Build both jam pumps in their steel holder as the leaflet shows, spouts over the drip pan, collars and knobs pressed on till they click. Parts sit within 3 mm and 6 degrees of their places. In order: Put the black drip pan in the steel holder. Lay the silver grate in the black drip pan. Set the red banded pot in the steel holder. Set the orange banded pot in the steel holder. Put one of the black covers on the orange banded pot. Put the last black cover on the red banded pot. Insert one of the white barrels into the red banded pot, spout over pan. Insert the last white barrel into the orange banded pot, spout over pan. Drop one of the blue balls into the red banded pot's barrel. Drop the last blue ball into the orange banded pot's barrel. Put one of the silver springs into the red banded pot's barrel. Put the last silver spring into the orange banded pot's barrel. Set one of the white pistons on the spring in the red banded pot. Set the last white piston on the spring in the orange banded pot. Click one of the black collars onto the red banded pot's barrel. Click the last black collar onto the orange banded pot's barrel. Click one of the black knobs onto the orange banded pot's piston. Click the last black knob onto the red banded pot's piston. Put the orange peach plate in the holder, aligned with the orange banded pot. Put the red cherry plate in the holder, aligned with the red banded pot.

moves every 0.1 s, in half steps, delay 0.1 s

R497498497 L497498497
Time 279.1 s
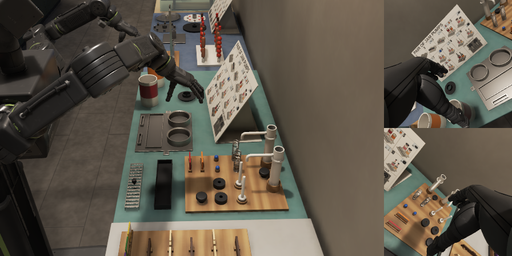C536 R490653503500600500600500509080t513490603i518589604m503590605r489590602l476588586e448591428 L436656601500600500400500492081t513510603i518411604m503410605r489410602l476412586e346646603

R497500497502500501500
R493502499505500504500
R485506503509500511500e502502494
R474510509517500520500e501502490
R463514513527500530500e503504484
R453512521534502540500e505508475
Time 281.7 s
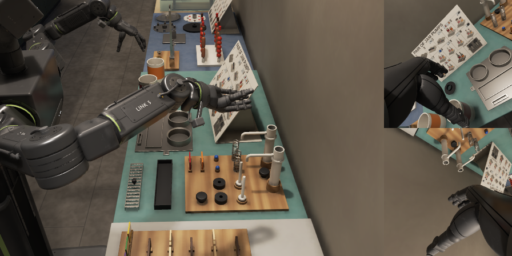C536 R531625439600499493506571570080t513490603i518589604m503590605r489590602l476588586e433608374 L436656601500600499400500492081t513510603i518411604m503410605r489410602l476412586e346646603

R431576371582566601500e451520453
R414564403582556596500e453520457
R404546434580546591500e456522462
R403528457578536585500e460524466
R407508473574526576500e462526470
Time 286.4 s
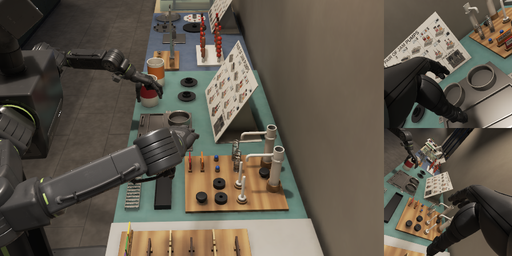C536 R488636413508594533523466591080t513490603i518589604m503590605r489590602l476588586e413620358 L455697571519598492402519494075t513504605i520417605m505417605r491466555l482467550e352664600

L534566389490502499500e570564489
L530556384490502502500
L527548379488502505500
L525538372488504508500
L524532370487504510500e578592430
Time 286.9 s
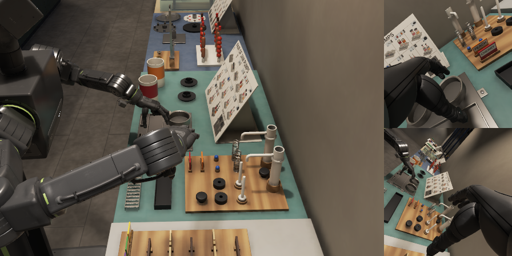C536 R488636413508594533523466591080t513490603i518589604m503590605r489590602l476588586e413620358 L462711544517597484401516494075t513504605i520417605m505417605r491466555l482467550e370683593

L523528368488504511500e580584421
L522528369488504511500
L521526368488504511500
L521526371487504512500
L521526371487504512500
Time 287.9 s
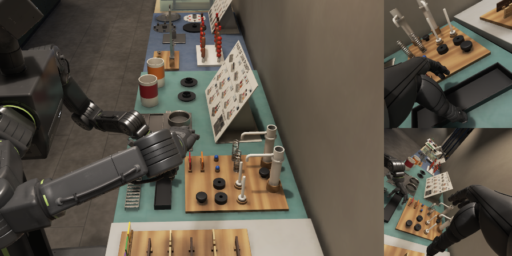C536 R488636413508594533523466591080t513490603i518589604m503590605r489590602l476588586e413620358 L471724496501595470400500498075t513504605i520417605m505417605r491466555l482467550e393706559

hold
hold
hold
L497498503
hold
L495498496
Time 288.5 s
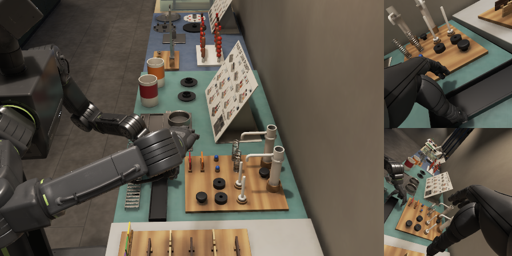C536 R488636413508594533523466591080t513490603i518589604m503590605r489590602l476588586e413620358 L471726495501595469400500498075t513504605i520417605m505417605r491466555l482467550e393706557

L490498478
L484498460499502502500
L482498450
L482500453
L488498468
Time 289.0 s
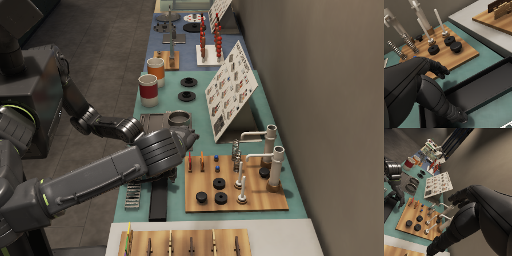C536 R488636413508594533523466591080t513490603i518589604m503590605r489590602l476588586e413620358 L468726487500595469400500499075t513504605i520417605m505417605r491466555l482467550e393708552

hold
hold
hold
L499500502
L498500496
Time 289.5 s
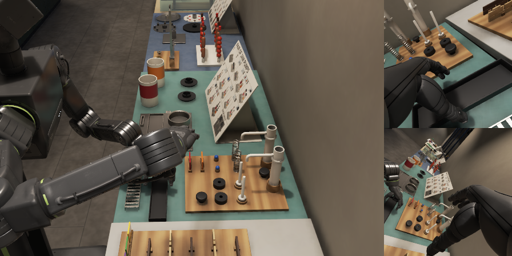C536 R488636413508594533523466591080t513490603i518589604m503590605r489590602l476588586e413620358 L467726485500595469400500499075t513504605i520417605m505417605r491466555l482467550e393708550

L500500484
L499500476
L501500480
L499500489
Le506500502
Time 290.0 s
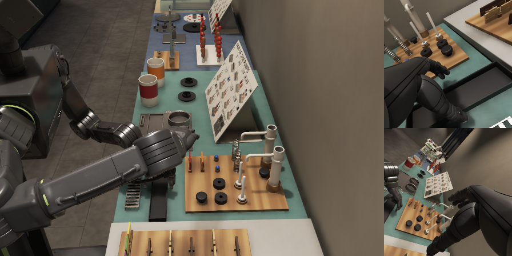C536 R488636413508594533523466591080t513490603i518589604m503590605r489590602l476588586e413620358 L468726481500595469400500499075t513504605i520417605m505417605r491466555l482467550e394709547

hold
hold
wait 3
L497498503
L496498505
hold
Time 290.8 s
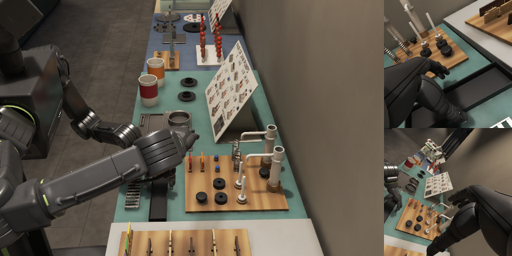C536 R488636413508594533523466591080t513490603i518589604m503590605r489590602l476588586e413620358 L468726481500595469400500499075t513504605i520417605m505417605r491466555l482467550e395709548

hold
hold
L498514499501498498500t500497500i500504500m500504500
L500528497t500496500i500505500m500505500
L498538499t500496500i500504500m500505500
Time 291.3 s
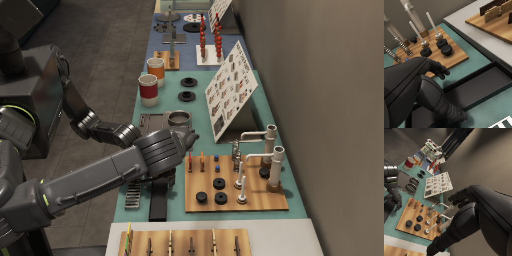C536 R488636413508594533523466591080t513490603i518589604m503590605r489590602l476588586e413620358 L467727481500595469400500498071t513503605i520420605m505419605r491466555l482467550e394709548

L499538502t500496500i500504500m500505500
L497528503t500496500i500505500m500505500
Lt500496500m500505500
Lt500496500i500504500m500505500
Lt500496500i500505500m500505500
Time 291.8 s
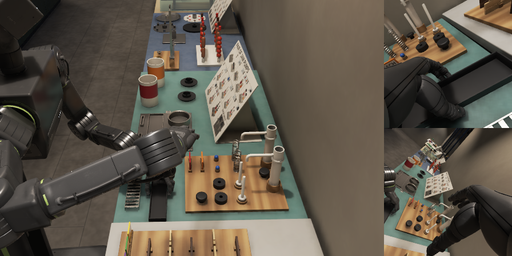C536 R488636413508594533523466591080t513490603i518589604m503590605r489590602l476588586e413620358 L468733481501595470400500498056t513496605i520427605m505428605r491466555l482467550e392709548

Lt500496500m500505500
Lt500501500i500505500m500499500
Lt500490500m500504499
L499496502t501477498i499509499m500510498r500500497l501500498
L499480502t502467494i499513498m500515496
L499464502t502469494i499514498m500514497l501500498
L499452502t502469494i499516498m500516497r500500498l501500498
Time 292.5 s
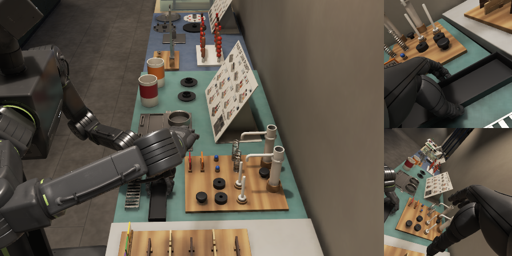C536 R488636413508594533523466591080t513490603i518589604m503590605r489590602l476588586e413620358 L468732481501595470400500498051t513493605i520430605m505430605r492466553l482467548e393709548

L499452502r500500498
L499466502r500500498l500500498
hold
Lm499516496r500500498l500500498
hold
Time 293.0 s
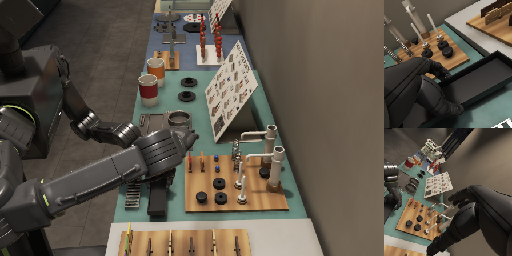C536 R488636413508594533523466591080t513490603i518589604m503590605r489590602l476588586e413620358 L468725481501595470400500498050t513493605i520430605m506430605r492466550l482467546e395709547

hold
L497488516r500499498l500499499
L494478535
L493478570e490488558
L490486599e478482581
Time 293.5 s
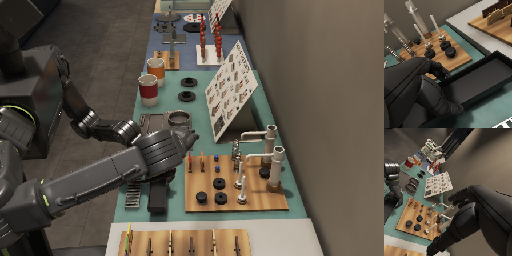C536 R488636413508594533523466591080t513490603i518589604m503590605r489590602l476588586e413620358 L467722486501595470400500498050t513493605i520430605m505430605r492466548l482466544e394708551

L489492622e468472599
L488494629
L489494630
L489494630502500501500
L488494629
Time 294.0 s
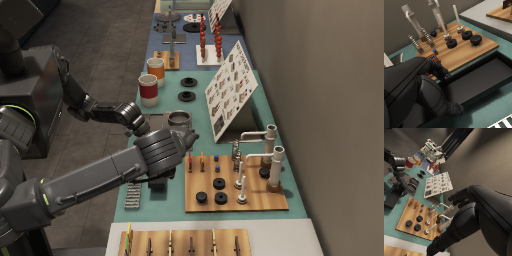C536 R488636413508594533523466591080t513490603i518589604m503590605r489590602l476588586e413620358 L466721510501595469400500498050t513493605i520430605m505430605r492465548l482466544e387703569

L488494632
L488496632
L488494632
L488494632
L486494630503500500500
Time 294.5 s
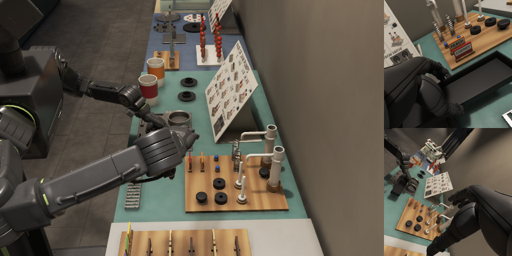C536 R488636413508594533523466591080t513490603i518589604m503590605r489590602l476588586e413620358 L463720541500595469400500498050t513493605i520430605m505430605r492465548l482466544e374684592

L486498630
L483502628
L477514622
L471524612
L473536584
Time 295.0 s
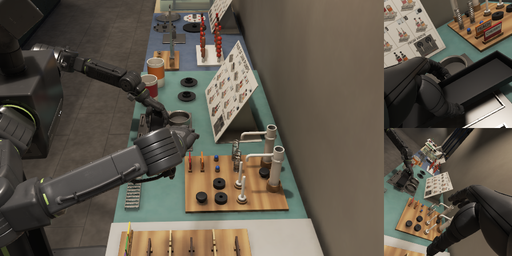C536 R488636413508594533523466591080t513490603i518589604m503590605r489590602l476588586e413620358 L459722568501595470400500498050t513493605i520430605m505430605r492465548l482466544e366663604

L480538554
L488528527
L494514510502500501500
hold
hold
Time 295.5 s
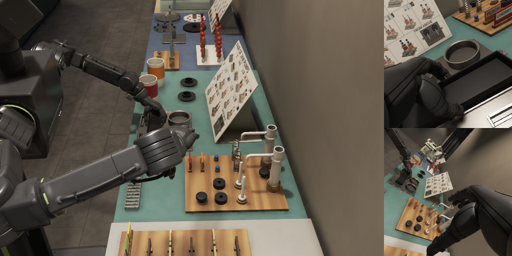C536 R488636413508594533523466591080t513490603i518589604m503590605r489590602l476588586e413620358 L457727575500595470400500498050t513493605i520430605m505430605r492465548l482466544e365661604

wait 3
L498498499
hold
hold
L498504499
L498510499500502500500
L498516499
L498518499
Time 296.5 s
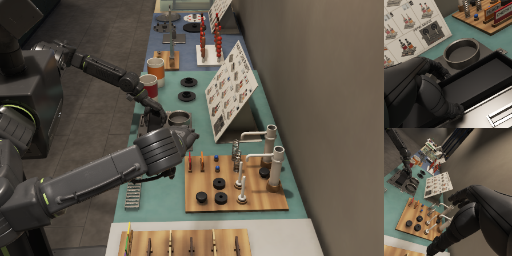C536 R488636413508594533523466591080t513490603i518589604m503590605r489590602l476588586e413620358 L457729575500596470400499498050t513493605i520430605m505430605r492465548l482466544e365662604

L500514500
L500512500
hold
hold
hold
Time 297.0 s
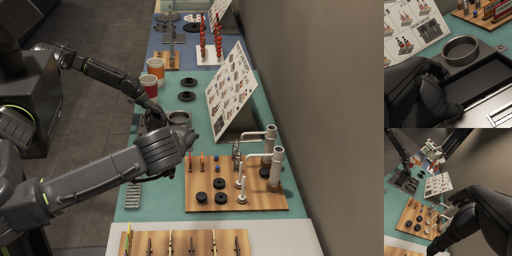C536 R488636413508594533523466591080t513490603i518589604m503590605r489590602l476588586e413620358 L457731575500596471400500499050t513493605i520431605m505431605r492465548l482466544e366664603

hold
L497504500t501483498i499508499m500508499r500499500
Lt500499500i500499500m500500501r500500499
Lt500501500m500499500r500501500
Li500498500m500498500r500501500
Lt500501500i500497500m500497500
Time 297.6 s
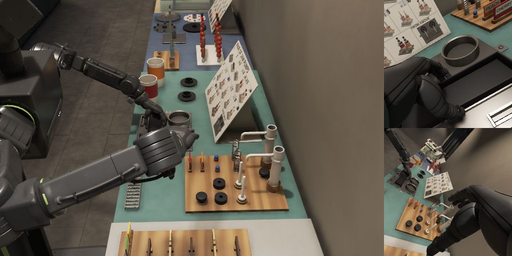C536 R488636413508594533523466591080t513490603i518589604m503590605r489590602l476588586e413620358 L457731575500596471400500499054t513497605i520430605m506431604r492466548l482466544e365664603

Lt500501500i500497500m500496501
Lt500506500i500491500m499488501r500500502l500500501
Lt500506500m499485501r500499504l501502502
L498502499t500503500m500490501r500500504l500501504
Lt500499500m500499500
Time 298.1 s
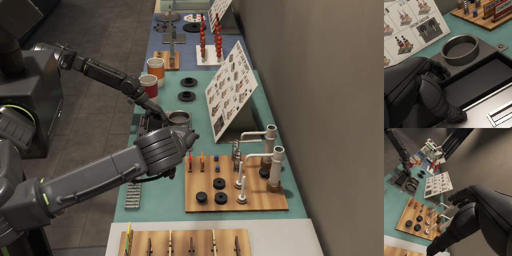C536 R488636413508594533523466591080t513490603i518589604m503590605r489590602l476588586e413620358 L457732575500596470400500499072t513503605i520420605m505417605r492466551l482467546e366664603

Lr500500502l500500502
Lr500500502l500500501
Lm500501500l500500501
Lr500500502l500500501
L497490500l501500501
L497476500r500500502l501500501
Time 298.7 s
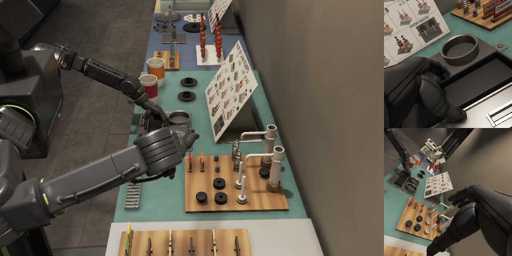C536 R488636413508594533523466591080t513490603i518589604m503590605r489590602l476588586e413620358 L457732575500596470400499499069t513501605i520420605m505419605r492466554l482467549e366664603

L497464500l500500501
L498460499l500500501
L498466499
hold
hold
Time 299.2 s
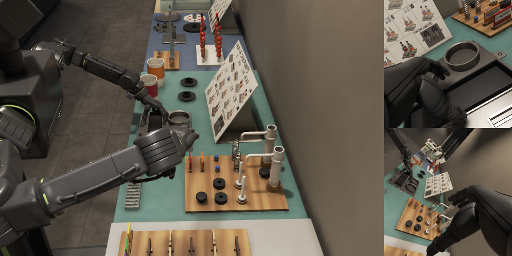C536 R488636413508594533523466591080t513490603i518589604m503590605r489590602l476588586e413620358 L457725575500596471400499499069t513501605i520420605m505420605r492466556l482467550e365659605

hold
hold
L494498479498506499500t500495500i500506500m500506500
L492496454497514500500t500490500i500511500m500511500
L489492423496522502500t500489500i500512500m500512500
L486492402496530502500t500490500i500512500m500512500
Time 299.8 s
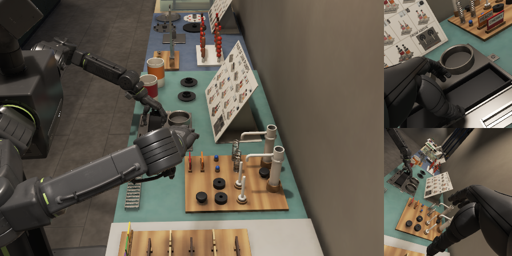C536 R488636413508594533523466591080t513490603i518589604m503590605r489590602l476588586e413620358 L456724569498595470400499505051t513493605i520430605m505429605r492466556l482467550e366660605

L484490386494534500500t500491500i500505500m500505500
L482490379493536502500t500497500i500504500m500504500
L480490375493538502500t500497500m500502500
L481490374493538502500i500502500
L481490374493538502500t500487498i500507499m500507499r500500498l500500499
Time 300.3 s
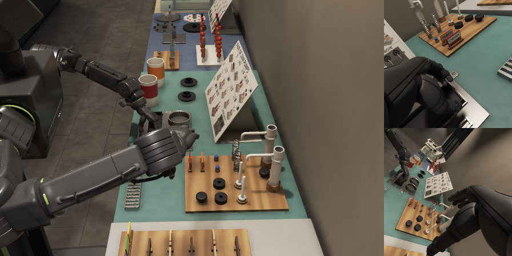C536 R488636413508594533523466591080t513490603i518589604m503590605r489590602l476588586e413620358 L453723543488594468405498531036t513485605i520437605m505437605r492466556l482467550e372670602

L483488375493538502500t500496500i500502500m500502500r499500500l501500500
L481488374493538502500t500502500i500498500m500499500l500500501
L481488374493538502500r500500501l500500501
L481490374493538502500
L483490375493538502500
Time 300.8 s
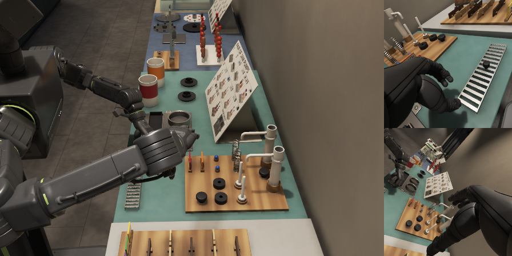C536 R488636413508594533523466591080t513490603i518589604m503590605r489590602l476588586e413620358 L449721519478592469416498554033t513483605i520437605m505438605r492466556l482467550e380682594

L483490378493536502500
L484492386493534502500
L486508415496526502500
L490520444497516500500
L495520475497508500500
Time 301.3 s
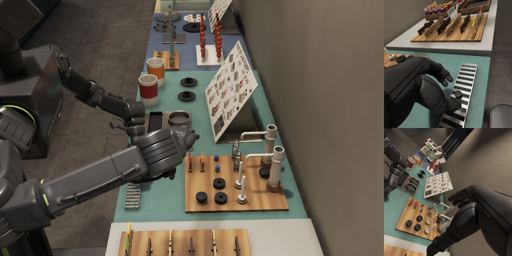C536 R488636413508594533523466591080t513490603i518589604m503590605r489590602l476588586e413620358 L446721494469591472432499574034t513484605i520437605m505438605r492466556l482467550e394695578

L496512492
hold
hold
hold
hold
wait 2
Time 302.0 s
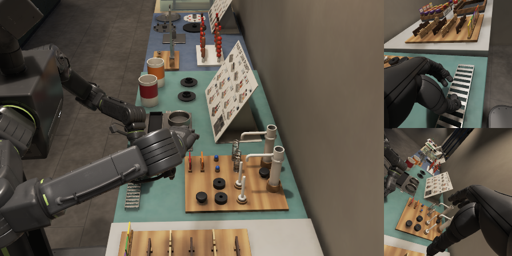C536 R488636413508594533523466591080t513490603i518589604m503590605r489590602l476588586e413620358 L445723493468591472433500575034t513484605i520437605m505438605r492466556l482467550e394696577

L497500503
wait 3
L499512502t500494500i500505500m500505500
L500528503
L497540503t500494500i500505500m500505500
L497540503t500495500i500505500m500505500
L497528503t500496500i500505500m500505500
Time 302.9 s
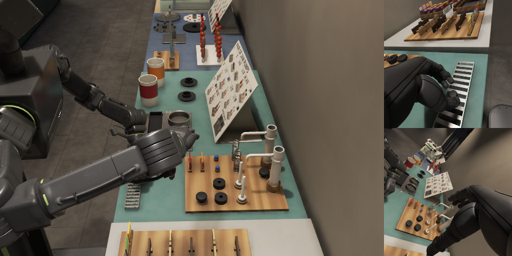C536 R488636413508594533523466591080t513490603i518589604m503590605r489590602l476588586e413620358 L445727493468590472433500575024t513479605i520442605m505442605r492466556l482467550e393696577

L499514502501500498500t500496500i500505500m500505500
Lt500496500i500505500m500505500
Lt500496500i500505500m500505500
Lt500495500i500505500m501500500
Lt500497499i500501499m500501499
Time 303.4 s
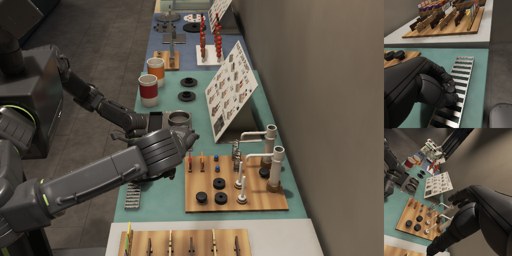C536 R488636413508594533523466591080t513490603i518589604m503590605r489590602l476588586e413620358 L445730493469591472434500575011t513473605i520449605m505449605r492466556l482467550e392697577

Lt500493497i499502498m500503498r500500499l500500499
Lt500491497i499503498m500505498r500500497l501500498
Li499504499
L499496502t501493498l501500498
L499480502r500500498l500500498
L499464502r500500498l500500498
L499452502
L499452502r500500498l500500498
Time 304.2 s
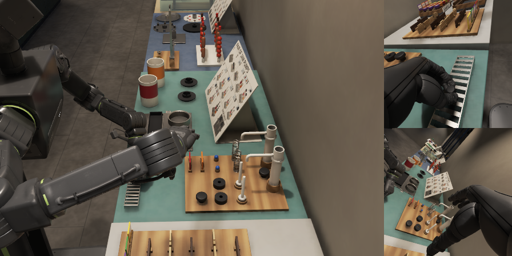C536 R488636413508594533523466591080t513490603i518589604m503590605r489590602l476588586e413620358 L445727494469591472433500575010t513472604i520450605m506449605r492466552l482467547e393696577

L499464502t501491497m499505498r500500498
Lt501490497i500505499r500500498l500499498
Lt501489496i499505498m499506497r500499498
Li499506498m500506498l500499499
L497498500l500499499
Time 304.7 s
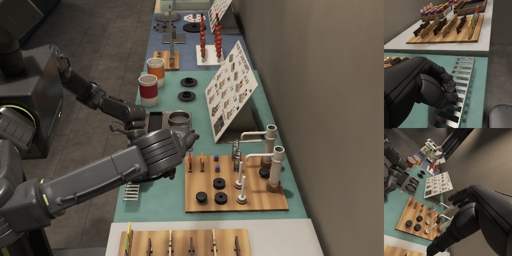C536 R488636413508594533523466591080t513490603i518589604m503590605r489590602l476588586e413620358 L446722494469591472434500575009t513471604i520450605m505450605r492466549l482466544e394695578

L497496503t501489497r499499499
L498488514
L503480534e492488519
L507482566
L511488596500498497500
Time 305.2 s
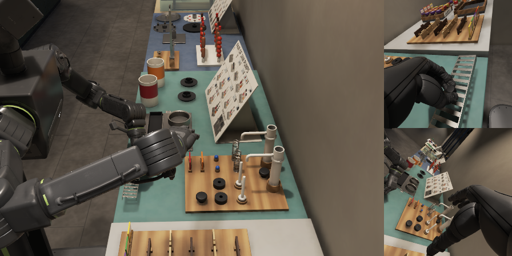C536 R488636413508594533523466591080t513490603i518589604m503590605r489590602l476588586e413620358 L446720497469591472433500575009t513471604i520450605m505450605r491465548l482465543e393693581

L514494617
L514496625
L515496628500500497500
L515498628
L516496626501500496500
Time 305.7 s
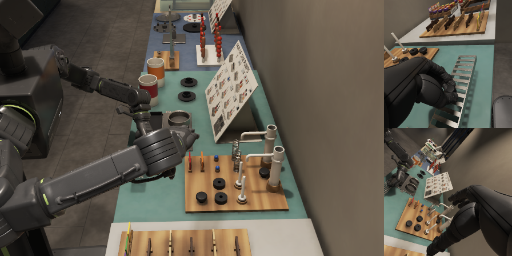C536 R488636413508594533523466591080t513490603i518589604m503590605r489590602l476588586e413620358 L449718522471591471433502574009t513471604i520450605m505450605r491465548l482465543e385680595

L516496626
L516496626
L515498628500498497500
L515498628
L513498627501498496500
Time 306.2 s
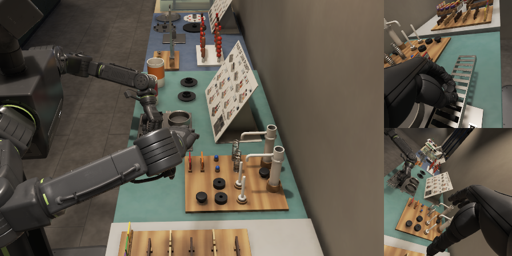C536 R488636413508594533523466591080t513490603i518589604m503590605r489590602l476588586e413620358 L453718549473592470432504573009t513471604i520450605m505450605r491465548l482465543e380669602

L516496624
L512498615
L510508590
L505520559
L502518528e510504498
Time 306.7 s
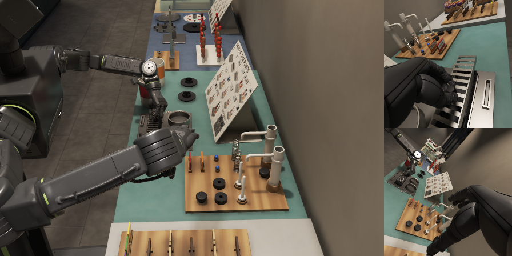C536 R488636413508594533523466591080t513490603i518589604m503590605r489590602l476588586e413620358 L457718573475592470432505573009t513471604i520450605m505450605r491465548l482465543e381668603

hold
L499502502501500498500
hold
hold
L497504497504500495500
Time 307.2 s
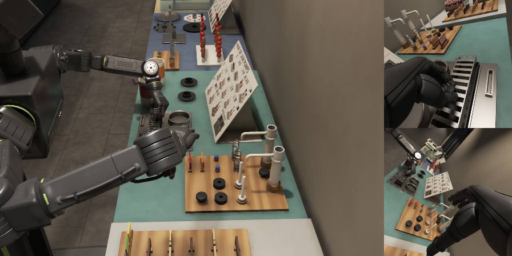C536 R488636413508594533523466591080t513490603i518589604m503590605r489590602l476588586e413620358 L457721576476592470432505573009t513471604i520450605m505450605r491465548l482465543e381668603

L495508496508500494500
L495514496508500494500
L497516497504500495500
L498518499
L499520502
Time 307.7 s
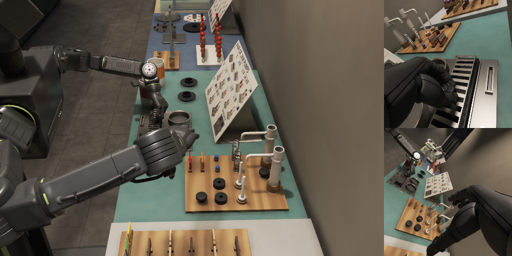C536 R488636413508594533523466591080t513490603i518589604m503590605r489590602l476588586e413620358 L457724575479594474432505573009t513471604i520450605m505450605r491465548l482465543e380668602

L500520500
L500518500
L498512499
hold
hold
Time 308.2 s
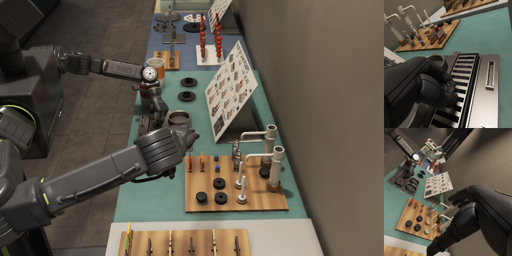C536 R488636413508594533523466591080t513490603i518589604m503590605r489590602l476588586e413620358 L457727575479594474432505573009t513471604i520450605m505450605r491465548l482465543e381670601

Lt501492497i499505498m500504498r500499499
L497502500t500497499i500502499m500502499r500500499
Lt500501500i500499500m500499500r500501500
Lt500501500i500498500m500499500r500500501
Lt500502500i500498500m500498500
Lt500502500i500498500m500497500
Lt500505500i500495500m500494500r500500501l500500501
Lt500507500i500493500m500492500l500501503
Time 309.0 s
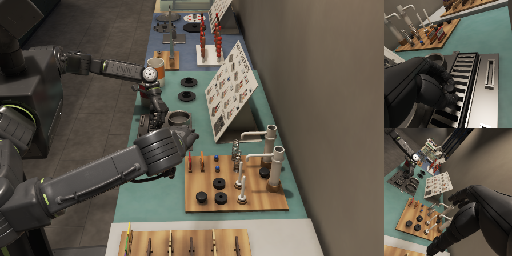C536 R488636413508594533523466591080t513490603i518589604m503590605r489590602l476588586e413620358 L457728575479594474432505573017t513475604i520446605m505445605r491464548l482465544e381671601

Lm500494500r500502503
Lr500502503l501502503
Lr500502503l501502503
Lr500501503l501501502
hold
Lt500501500l500500501
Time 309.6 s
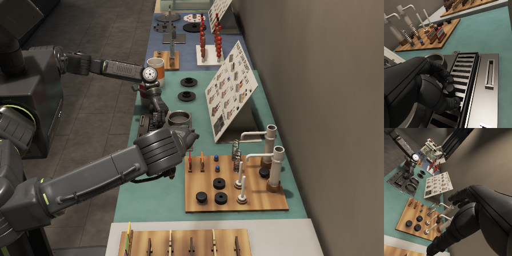C536 R488636413508594533523466591080t513490603i518589604m503590605r489590602l476588586e413620358 L457728575479594474432505573029t513481604i520440605m505440605r492467554l482468548e381671601

L500496500r500499501
L497476503l500499501
L494456510501496498500r500499501
L482440540504486493500r500500501l500499501
L470438569506476487500r500500501
L462438588507470482500e425422523
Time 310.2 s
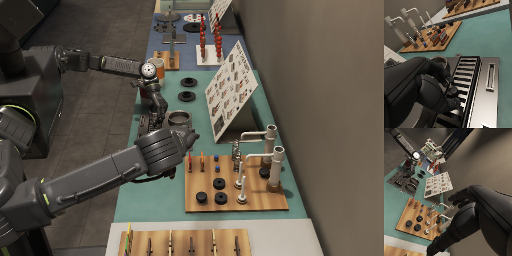C536 R488636413508594533523466591080t513490603i518589604m503590605r489590602l476588586e413620358 L456722578481595474430505571029t513481604i520440605m505440605r492466555l482467550e378666604

L461442593508468481500e416466503
L460444597510466479500e409508483
L457444606510464479500e411526475
L454442610510462479500e421530470
L452442612510462479500e432528469
